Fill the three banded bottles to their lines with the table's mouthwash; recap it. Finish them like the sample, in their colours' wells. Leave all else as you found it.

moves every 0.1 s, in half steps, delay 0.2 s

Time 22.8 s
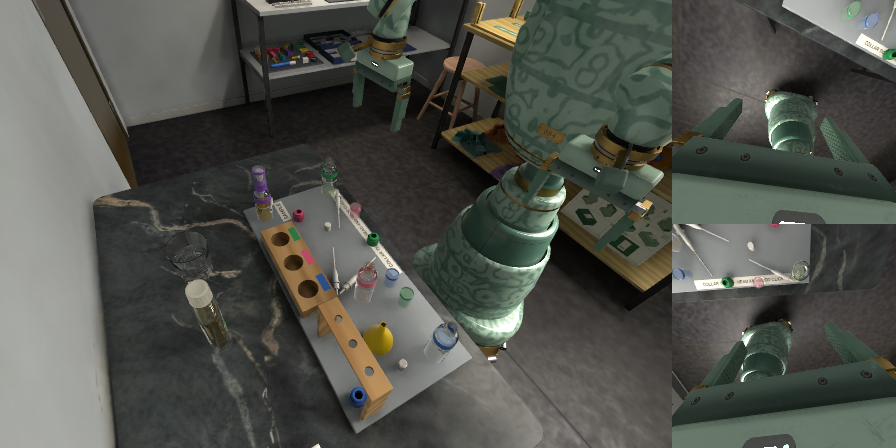C547 R528594416500600499438500579110e531522486 L599596344500600501439499579110e662545307

hold
R502500500
R506500497498502498500
R511500495497506494500
R519500492495510491500e500500500 L502498502
R526500485492514487500e500498500
R534498480490518483500
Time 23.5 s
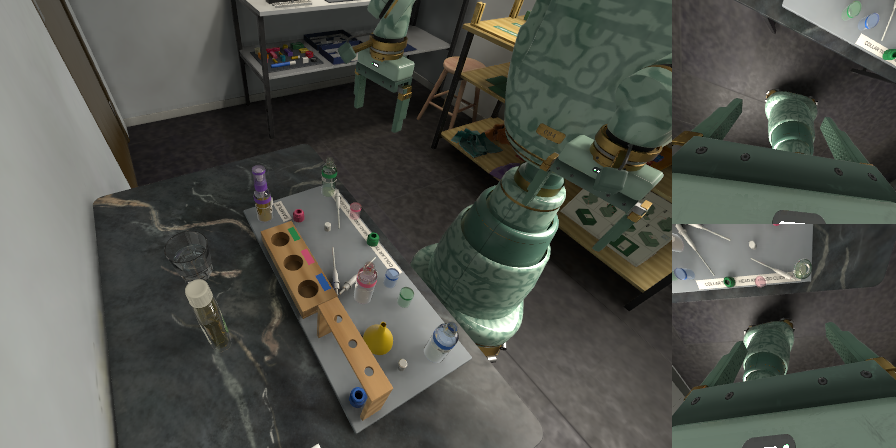C547 R530594415502600498441503581110e531522486 L599596344500600501439499579110e662545307

R540498477490524479500e500504500
R547496472489528473500e500500500 L500500500
R552490466488532469500e500500498
R556486461488538463500e500506500
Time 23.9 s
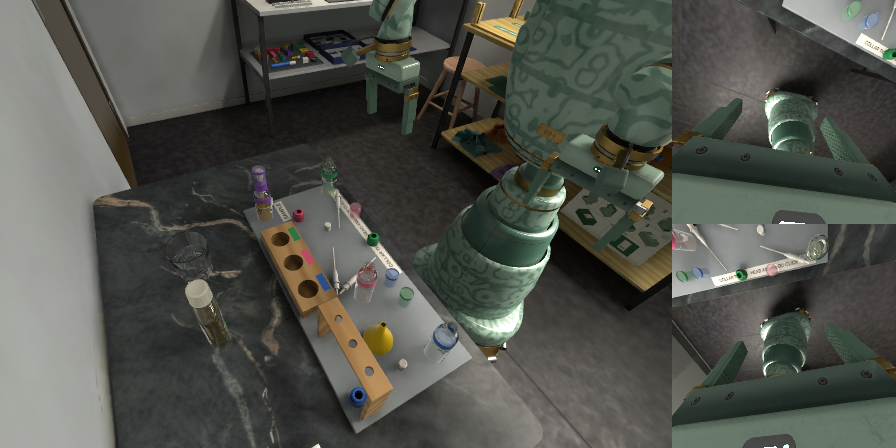C547 R537594410515598489455516588110e531523486 L599596344500600501439499579110e662545307

R557480457487544459500e500506502
R559472453489550455500e500506502
R559464449492554449500e500508500
R552456444495558442500e500508500
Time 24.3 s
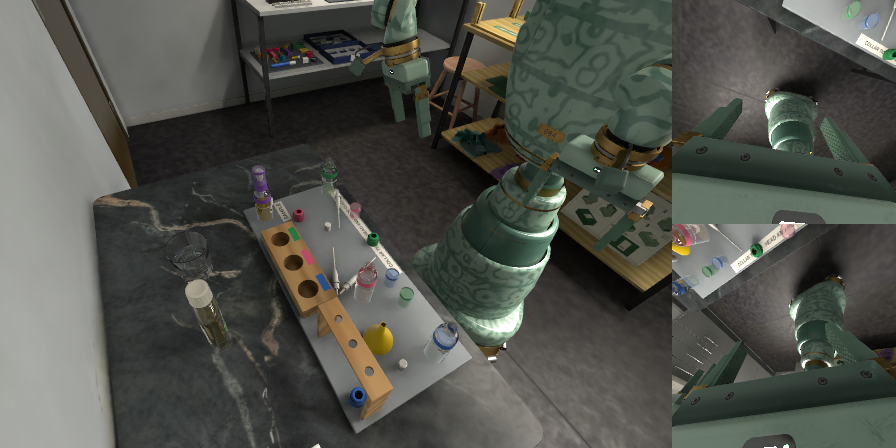C547 R549590401536589473490533594110e531523486 L599596344500600501439499579110e662545307

R543450439497564438500e500510500
R535444438500568432500e500510502
R523438437505572425500e500510502
R505436435509574420500e500510502
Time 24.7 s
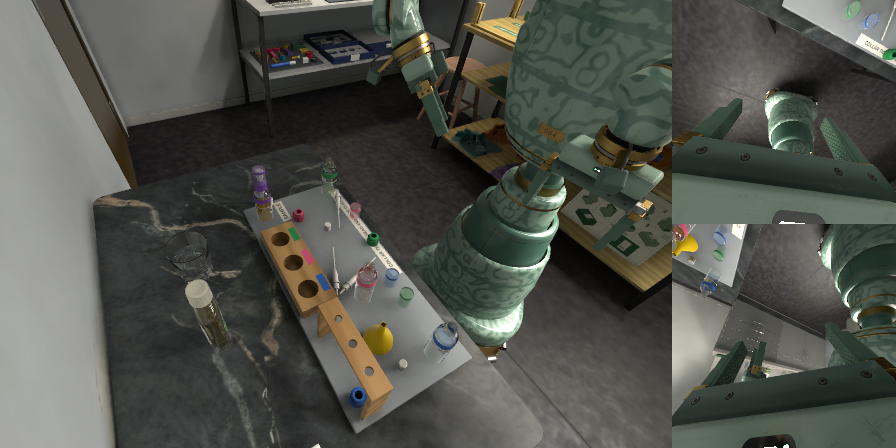C547 R560581389553569450545527585110e531525486 L599596344500600501439499579110e662545307

R489440437513576416500e500512502
R473446441518578409500e500514502
R456456447521578405500e500514502
R442468452523578403500e500512502
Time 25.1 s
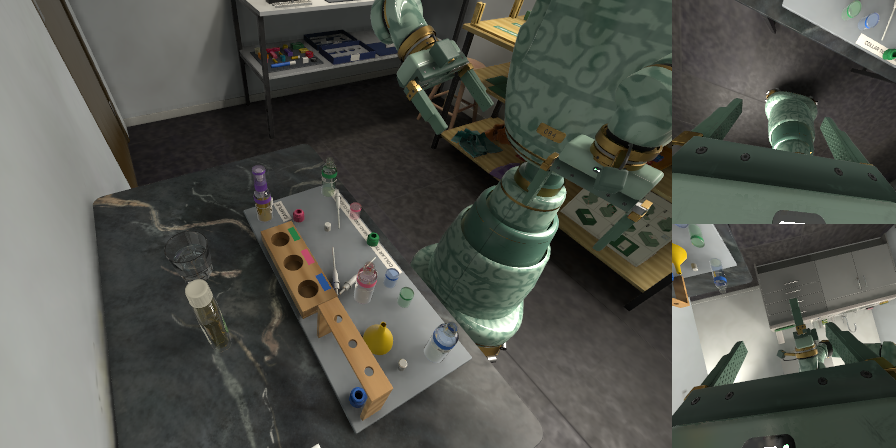C547 R559568375551541425586480547110e531526486 L599596344500600501439499579110e662545307

R431484462525578399500e500512504
R423502475526578396500
R416512489524578395500
R417518499522578393500
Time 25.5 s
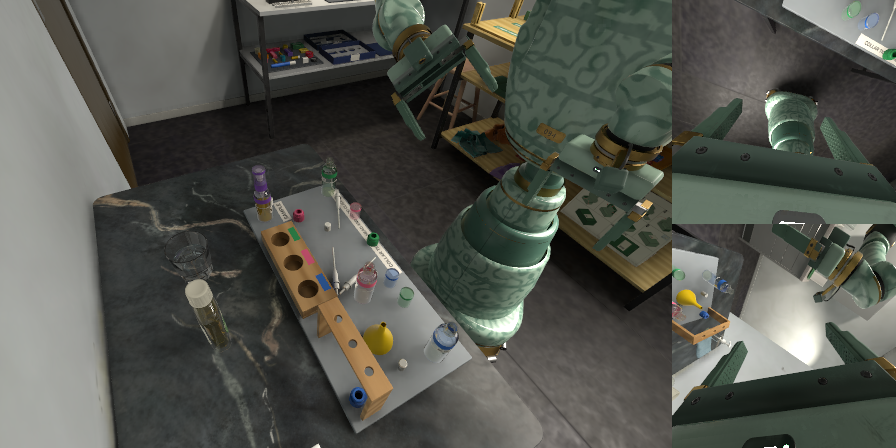C547 R546563366526526407557418493110e531528486 L599596344500600501439499579110e662545307

R430530506522580391500
R451542512524578397500
R470552522527574404500
R488558532528572410500
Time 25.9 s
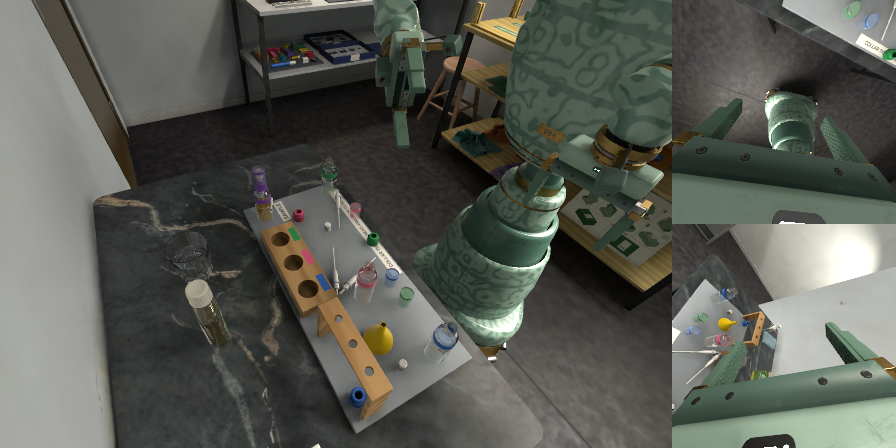C547 R530568366494534406470410470110e531534487 L599596344500600501439499579110e662545307

R501562542529570418500e501524494
R512560551530568424500e501524494
R523558558530566430500e501520494
R533552561533562438500e501518492
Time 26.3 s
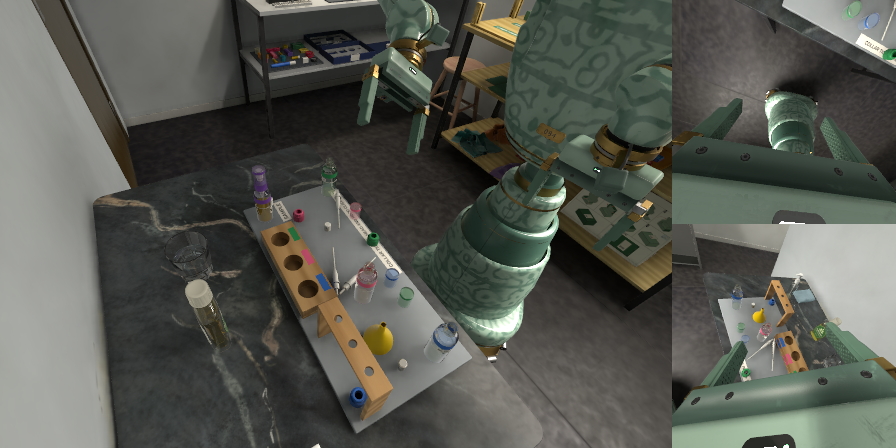C547 R528581373480561423411456489110e531538486 L599596344500600501439499579110e662546307

R538544564534558446500e503518490
R542536568533554454500e503516494
R542528568534548462500e502514498
R542522564533544468500e501514494
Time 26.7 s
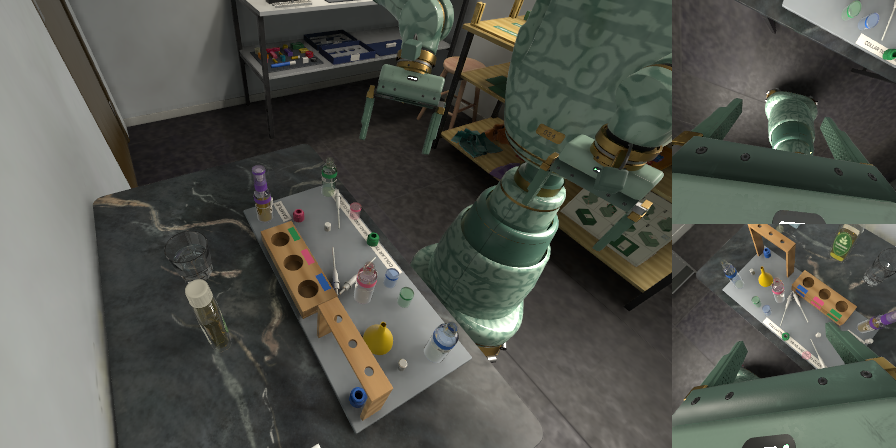C547 R535592386483584449404498528110e532542485 L599596344500600501439499579110e662545307

R539516560531540472500e502512496
R535510556530534478500e502512496
R530504553526530483500e503512494
R526500547525526487500e502512496
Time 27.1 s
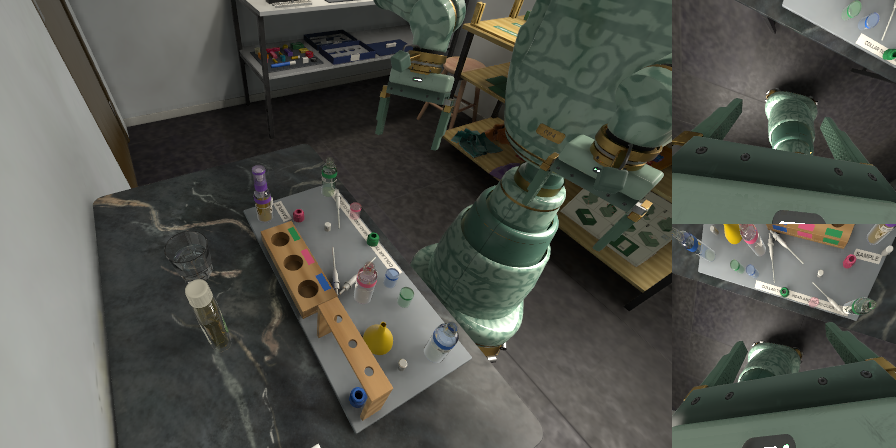C547 R544596400492596473419510558110e533545485 L599596344500600501439499579110e662545307

R521498540521522492500e502510496
R516498534517518494500e502506498
R513496529516514496500e502506496
R511496523514510496500e502506496
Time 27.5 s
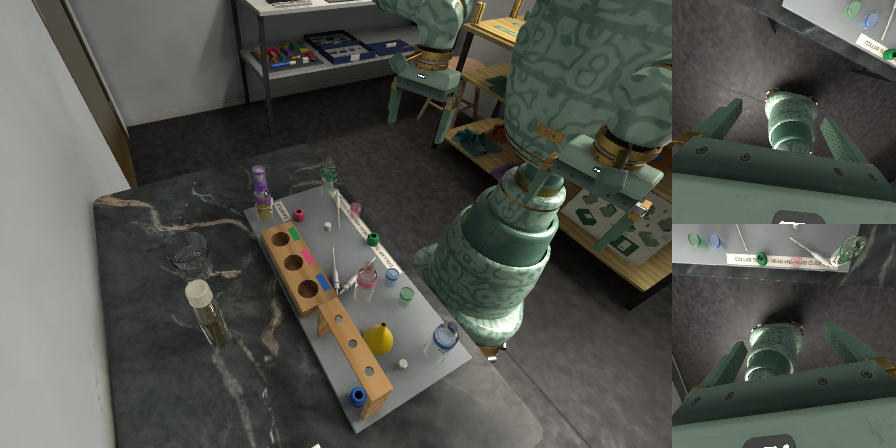C547 R550596409498600490432506573110e533547485 L599596344500600501439499579110e662545307

R508498517510508497500e502506498
R506498513506506499500e500504500
R503498508504504500500e500502500
hold
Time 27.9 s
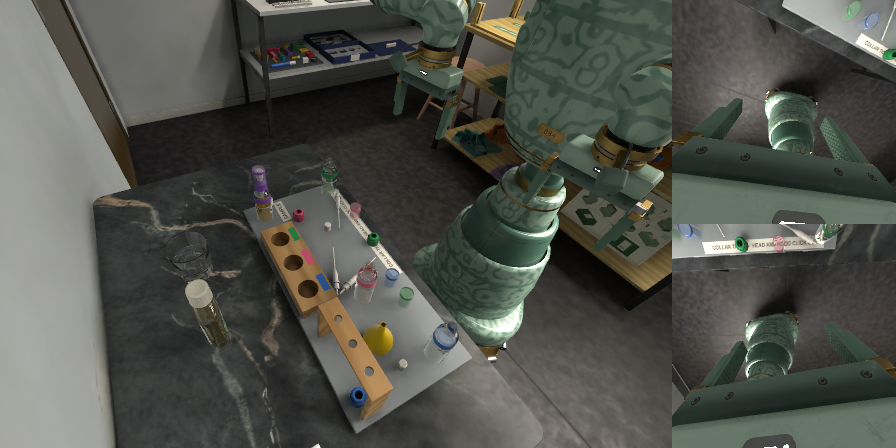C547 R552596414500600499438501578110e533549484 L599596344500600501439499579110e662546307

hold
hold
hold
hold
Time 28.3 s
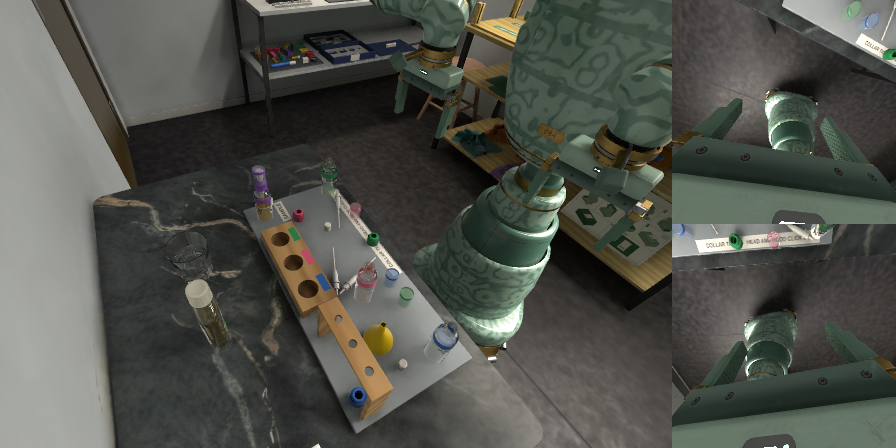C547 R552596415500600500438500579110e533549484 L599596344500600501439499579110e662545307

B502500499
B505499498
R500500500 B508499497
B511499496
B513499494
B515498493
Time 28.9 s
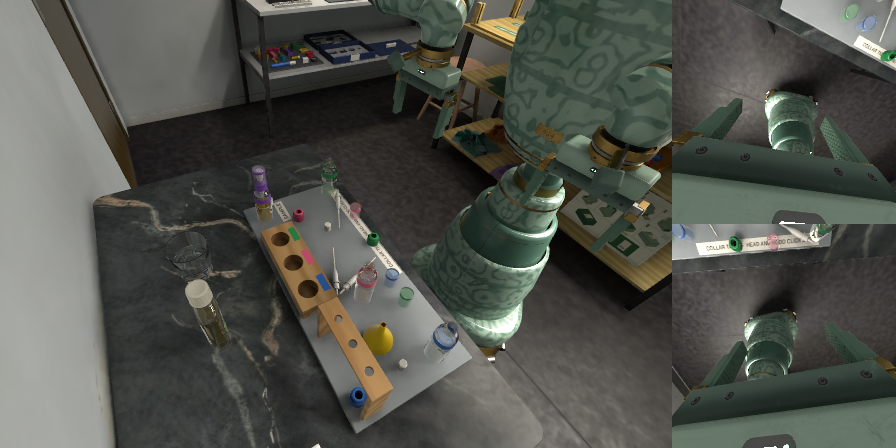C547 R550596414500600500439500579110e531549483 L596596343500600501439499579110e658545305

B518497492
B520497492
B522497491
B524497490
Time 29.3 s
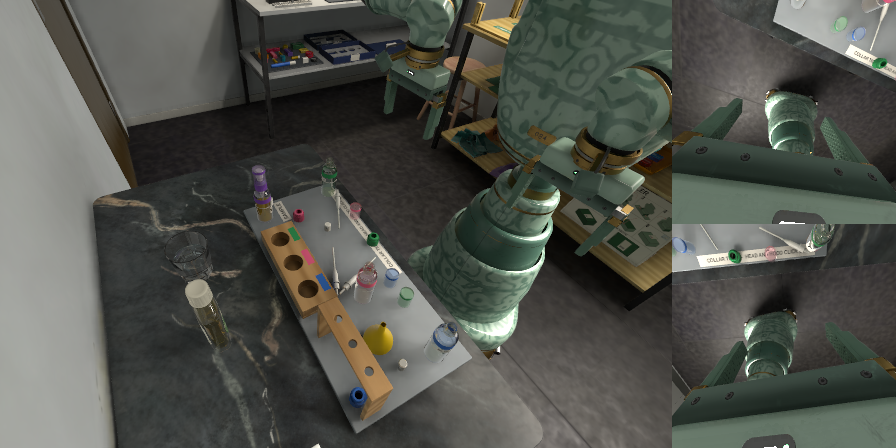C547 R543596413500600500441500581110e526549482 L588596341500600501441499581110e648545301

B526497489
B527497489
B527497489
B528496488
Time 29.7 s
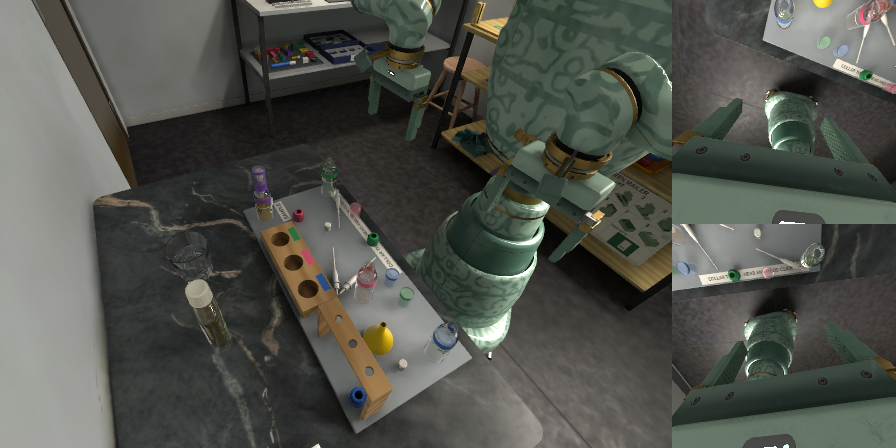C547 R533596411500600500443500582110e518549481 L576596337500600501443499582110e635545296

B529496488
B529496488
B528497488
B528497488
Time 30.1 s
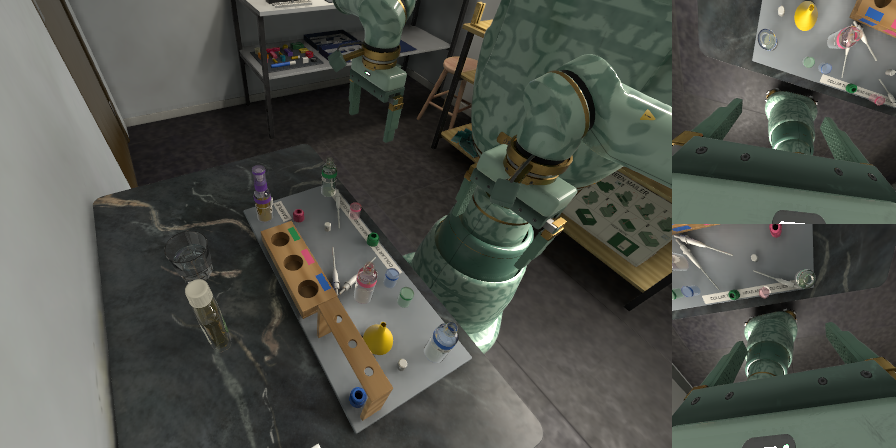C547 R522596409500600500446500584110e509549479 L562596334500600501446499584110e619545291

B527497489
B526496489
B525497490
B524497490
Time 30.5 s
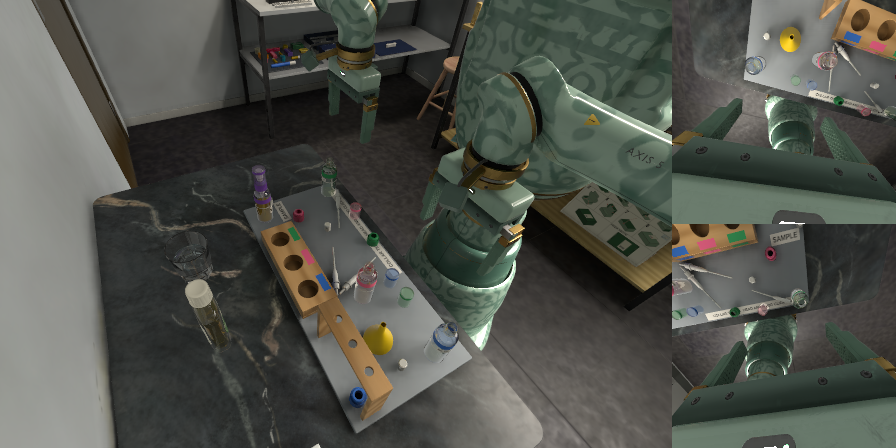C547 R511596407500600500449500586110e500549478 L548596331500600501449499586110e604545286

B521497491
B519497492
B517498493
B515499494
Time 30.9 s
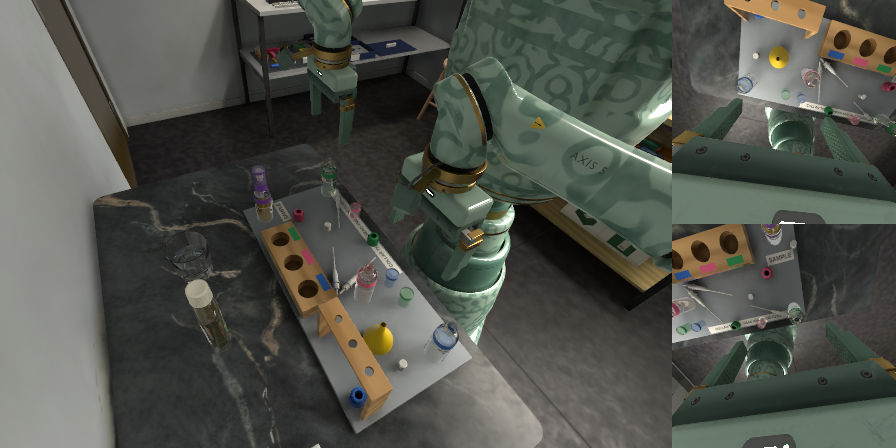C547 R501596406500600500452500588110e493549478 L536596329500600501452499588110e592545283

B512499495
B510499496
B507499497
hold
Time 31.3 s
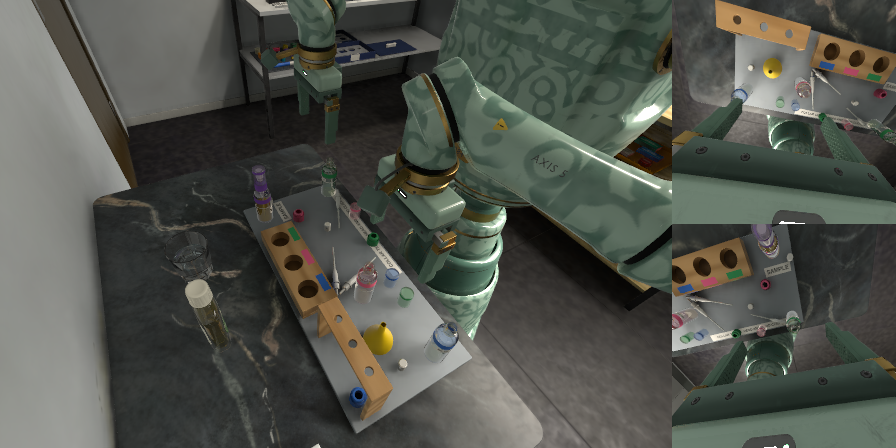C547 R495596406500600500453500588110e489549477 L529596328500600501453499588110e584545281

hold
hold
hold
R500498500e496502500 L500498500e498502498
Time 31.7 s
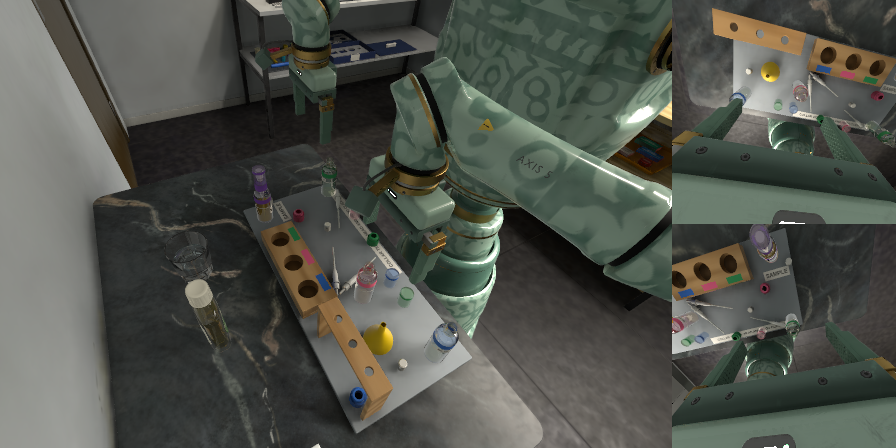C547 R494596406500600500454500589110e489549478 L528596328500600501454499589110e583545280

Re492504499 Le495504494
Re490508497 Le493506493
Re488510497 L500496502e491508491
Re486510498 Le489512491
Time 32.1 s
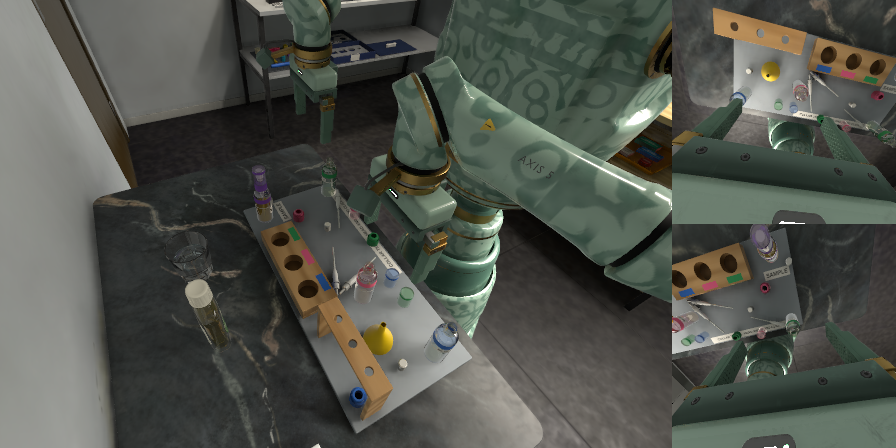C547 R494596406500600500454500589110e487550477 L528596328500600501454499589110e583546280

Re485510496 L500498500e491512491
R500498500e487510495 Le491510493
R500500500e490510497 L500500500e493508493
Re494506499
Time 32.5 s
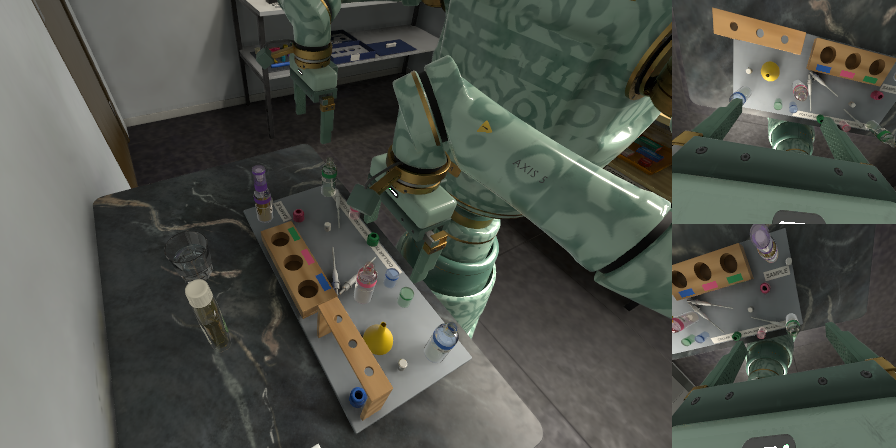C547 R494596406500600500453500589110e484552477 L528596328500600501454499589110e580549278

hold
hold
hold
hold
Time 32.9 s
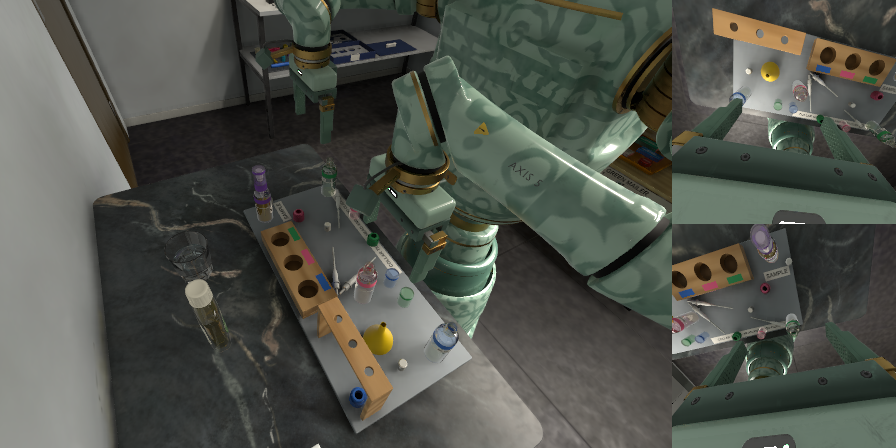C547 R494596406500600500453500589110e484553476 L528596328500600500454500589110e580549277

hold
R510506479500498500460 L523518487500504500460
R521514453500496500460 L547538474500508500460
R532522430500494500460 L566554460500512500460
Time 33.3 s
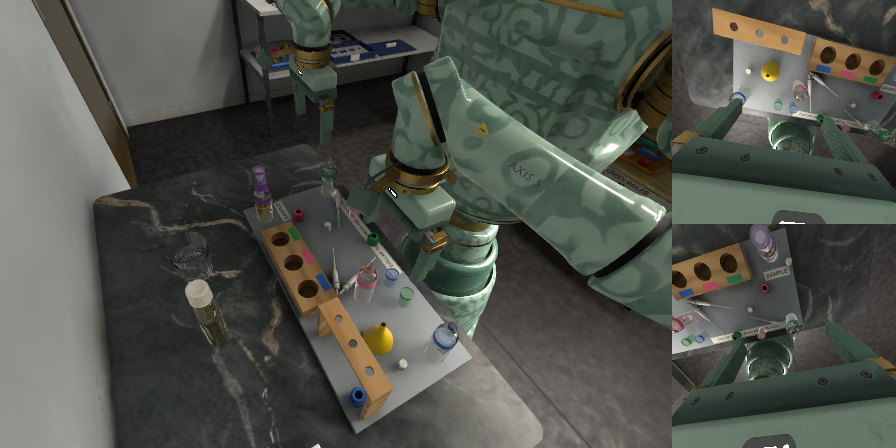C547 R495596405500600500453500588105e483553475 L529597327500600500455500589109e582550276

R537526417500494502462e492526408 L575562455500514500460
R538530413500494502500e497530404 L579564455500514498467
R538528413498492500500e505528403 L578564457500512498500
R540528413498492500500e513528406 L564554462500510498500
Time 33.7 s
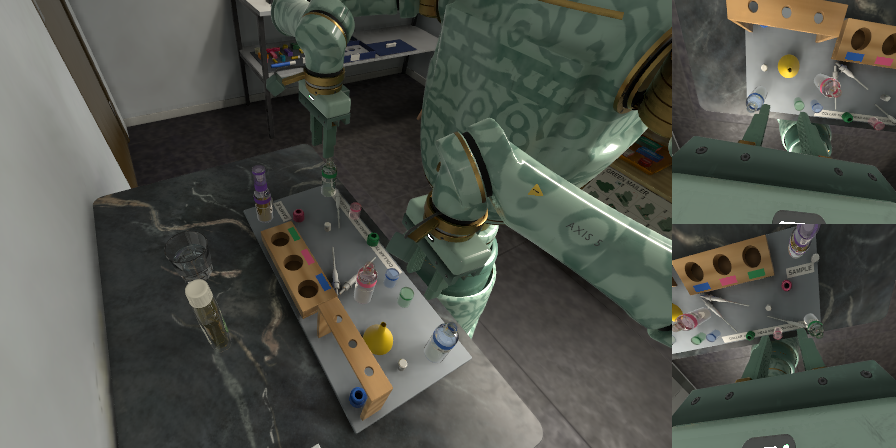C547 R502602388500600501449499586036e481558456 L545610318500600501463499593036e601558272

R540528413498492500500e520528407 L549540472500510500500
R538530413498492500500e526526410 L526520485
R538530413498494500500e532526412 L509506495
R538528411498494502500e541526415
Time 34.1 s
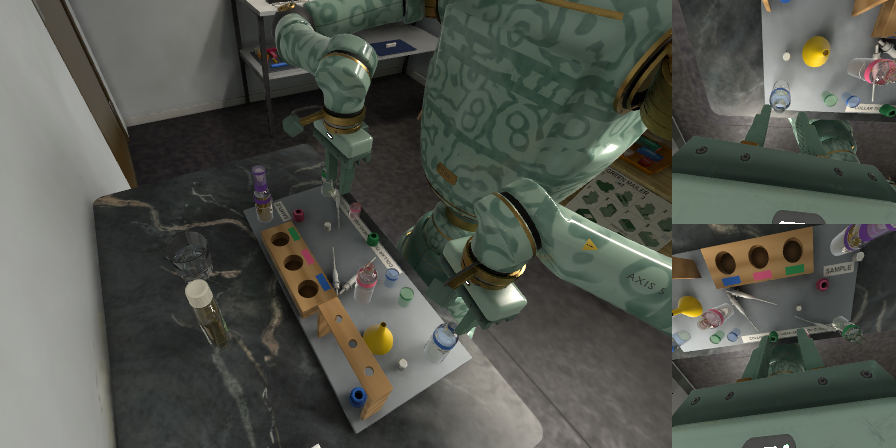C547 R510608369500600501444500583036e485563435 L555619312500600501470499595036e615560271

R538528411498492502500e545526416
R538528413498492500500e551524422
R537528417498492500500e554522427
R530522430498494500500
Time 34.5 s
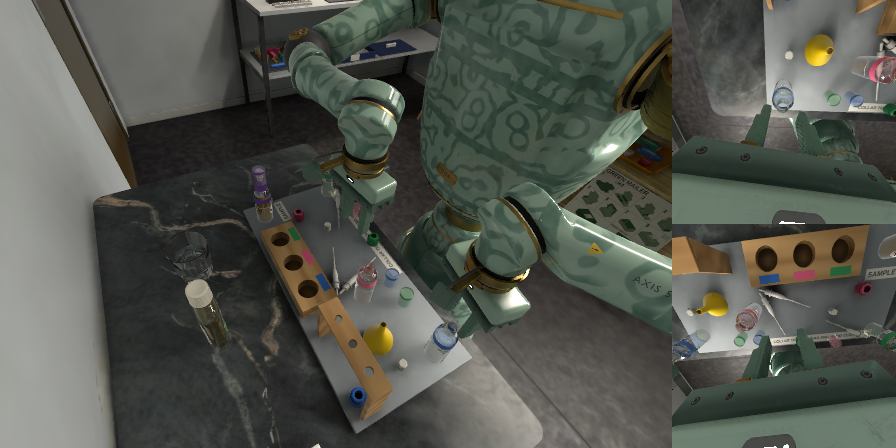C547 R518615349500600501440499580036e494568417 L555619312500600501470499595036e616560271

R524518449498496500500
R511508473
R503502492
hold
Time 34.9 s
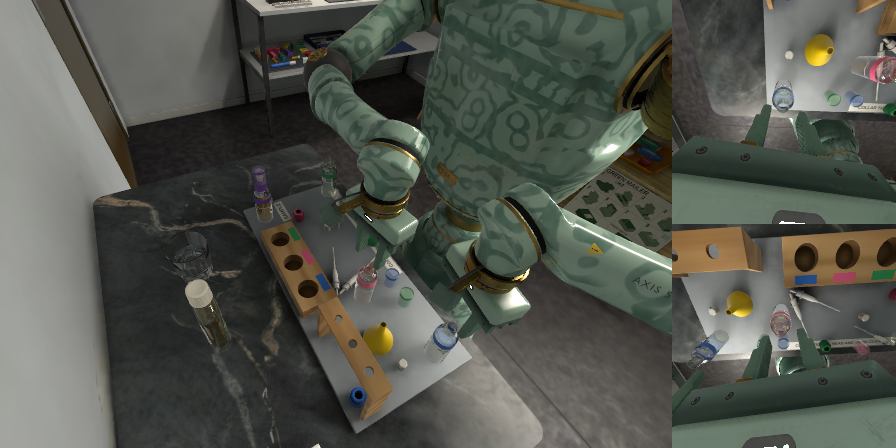C547 R523618338499600501438499578036e503570407 L555619311500600501470499595036e615560271

hold
R500518500
R500534500
R500534502
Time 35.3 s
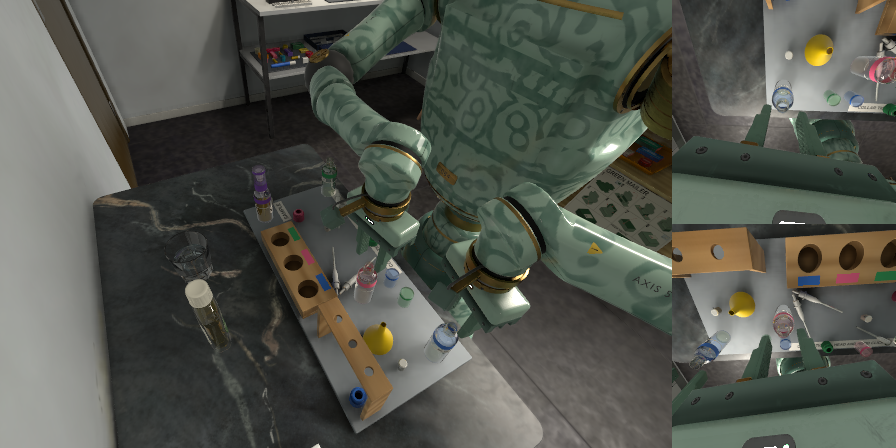C547 R523620338500600500438500578036e503571407 L555619312500600501470499595036e615560271

R500524502
R500514500
R500508500
hold
